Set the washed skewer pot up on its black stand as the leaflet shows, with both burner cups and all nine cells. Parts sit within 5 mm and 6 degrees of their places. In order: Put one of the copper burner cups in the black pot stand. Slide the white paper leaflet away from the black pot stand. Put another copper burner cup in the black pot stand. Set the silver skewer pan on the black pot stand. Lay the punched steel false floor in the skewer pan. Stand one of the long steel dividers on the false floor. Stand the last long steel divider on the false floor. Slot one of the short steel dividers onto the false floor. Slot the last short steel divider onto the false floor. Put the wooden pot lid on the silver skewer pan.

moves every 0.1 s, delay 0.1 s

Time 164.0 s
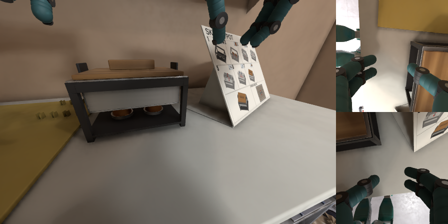C525 R524489299496598520598500518040t500471645i512528647m488528647e601440292 L462485282492600495471503596050t500534645i512467646m488467646e395430265

done
